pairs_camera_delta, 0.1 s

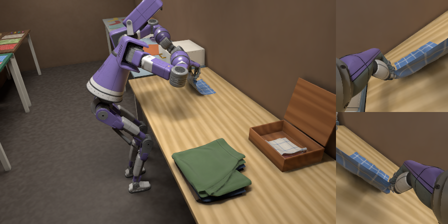R 179 -241 1790, 12 85 51, 93 -28 24, 0, tips 14 43 123, 21 50 125, 5 48 126, -12 47 122. L 113 -341 1976, 12 86 50, -95 25 -20, 0, tips 15 -42 125, 22 -51 126, 8 -49 126, -13 -47 122. Base. Camera 820, -5 -87 -49

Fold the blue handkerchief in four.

R: position x=-9 y=+8 z=+1 rotation rx=-0.3 ry=-0.4 rz=+0.9 thumb thumb_x=+5 thumb_y=+29 thumb_z=-15 index index_x=-2 index_y=-20 index_z=-10 middle middle_x=+0 middle_y=-11 middle_z=-7 ring ring_x=+0 ring_y=+0 ring_z=+0 | L: position x=-9 y=+7 z=+1 rotation rx=-0.3 ry=-0.4 rz=+0.6 thumb thumb_x=+4 thumb_y=-35 thumb_z=-18 index index_x=-3 index_y=+21 index_z=-10 middle middle_x=-3 middle_y=+9 middle_z=-5 ring ring_x=+0 ring_y=-1 ring_z=+0 | base forward=+0 left=+0 turn_left=+0.0
